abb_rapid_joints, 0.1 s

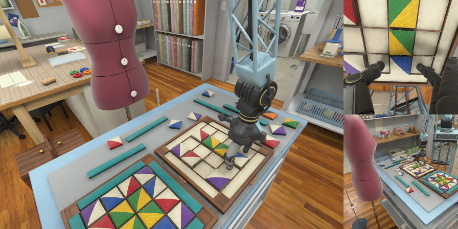R joints 14 51 -22 137 109 18 -14, 386 -238 45, -1 -1 -100, -57 -82 1, 85, tips 0 -55 176, 30 120 161, 0 53 178, -30 124 157. Torso joints 663. Base. Camera 499 240 563, 22 -78 -58, -97 -24 -5
MoveAbsJ [14.1,51.4,-22.5,136.9,109.2,17.8,-13.8], vmax, fine, tool0;
g_MoveTo 84.8;
Set_thumb [0.0,-55.1,176.0];
Set_index [30.3,120.0,161.1];
Set_middle [0.0,53.0,178.2];
Set_ring [-30.3,124.3,157.0];
Set_torso [663.5];
Set_base [0.0,0.0,0.0];

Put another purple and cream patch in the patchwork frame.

MoveAbsJ [14.3,50.9,-22.3,137.0,108.6,17.4,-13.4], vmax, fine, tool0;
g_MoveTo 85.6;
Set_thumb [0.0,-55.6,175.9];
Set_index [30.3,123.3,157.8];
Set_middle [0.0,53.1,178.1];
Set_ring [-30.3,123.9,157.3];
